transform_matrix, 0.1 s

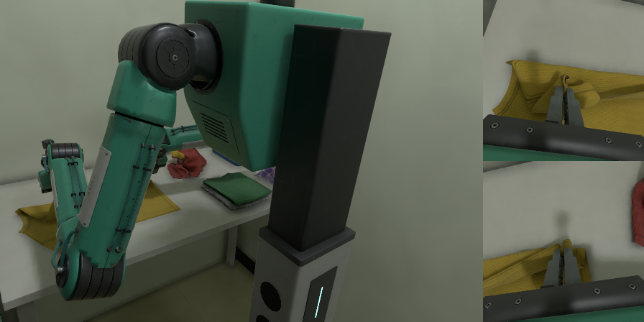R 580 71 51, 58 -1 -81, -1 -100 0, 4. L 525 355 73, 59 0 -80, 0 -100 0, 4. Base. Camera -491 520 603, 70 -60 -38, -62 -78 9
right matrix: 0.812 -0.006 0.584 0.580 -0.002 -1.000 -0.007 0.071 0.584 0.004 -0.812 0.051; gripper: 0.004
left matrix: 0.804 0.000 0.594 0.525 0.000 -1.000 0.000 0.355 0.594 0.000 -0.804 0.073; gripper: 0.004
base: 0.000 0.000 0.000

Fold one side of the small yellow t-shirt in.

right matrix: 0.801 -0.005 0.599 0.592 -0.005 -1.000 -0.002 0.070 0.599 -0.001 -0.801 0.056; gripper: 0.006
left matrix: 0.798 0.000 0.602 0.545 0.001 -1.000 -0.001 0.355 0.602 0.002 -0.798 0.086; gripper: 0.006
